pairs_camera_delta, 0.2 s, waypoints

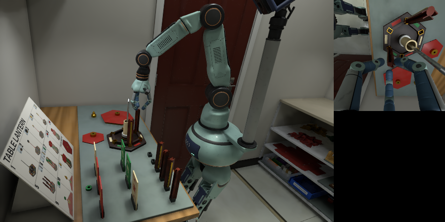R -144 -22 1087, -15 90 40, -99 -17 3, 26, tips 0 -21 146, 18 10 146, -18 10 146. Base. Camera 626, 13 -91 -40

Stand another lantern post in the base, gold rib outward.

position x=+15 y=-1 z=-32 rotation rx=+1.7 ry=-10.7 rz=-4.9 grip=+3 thumb thumb_x=+0 thumb_y=-1 thumb_z=+0 index index_x=+1 index_y=+1 index_z=+0 middle middle_x=-2 middle_y=+1 middle_z=+0 | base forward=+0 left=+0 turn_left=+0.0
